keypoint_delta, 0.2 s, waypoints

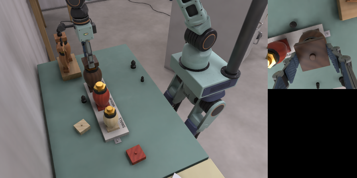R -207 575 776, 1 100 -1, -39 1 92, 65. Base. Camera 1673, 0 70 71, 100 0 0

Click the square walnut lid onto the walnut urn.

R500510500495500510504500490 B500500500
